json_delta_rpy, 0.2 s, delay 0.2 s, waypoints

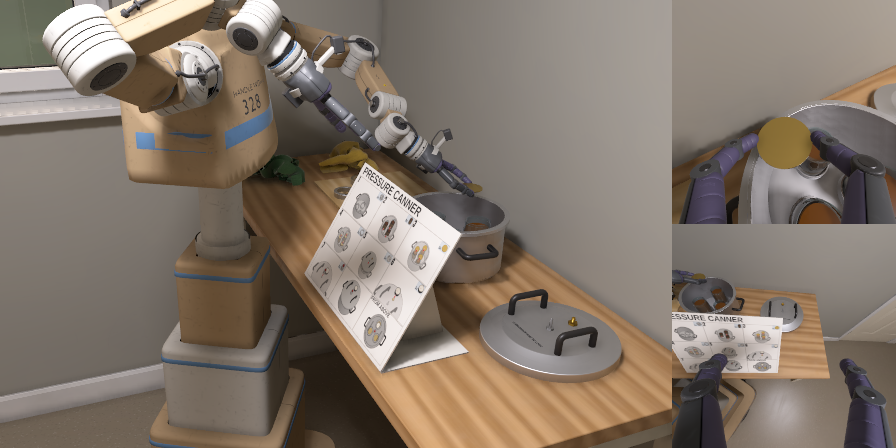R 345 -339 466, 62 26 -74, 47 -88 9, 126, tips 0 -74 146, 0 74 147. L 559 249 171, 82 4 -57, 5 -100 0, 59, tips 0 38 146, 0 -37 146. Base. Camera 478 -1450 801, -13 91 -40, 99 15 1

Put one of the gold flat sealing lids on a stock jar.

{"right": {"position": {"x": 0.1, "y": -0.7, "z": -0.2}, "rotation": {"roll": 0.0, "pitch": -0.1, "yaw": 0.0}}, "left": {"position": {"x": 21.5, "y": -52.9, "z": -17.2}, "rotation": {"roll": 0.2, "pitch": 0.2, "yaw": -4.0}, "grip": 0.35, "thumb": {"thumb_x": 0.0, "thumb_y": -3.8, "thumb_z": -0.3}, "index": {"index_x": 0.0, "index_y": 6.0, "index_z": -0.7}}}
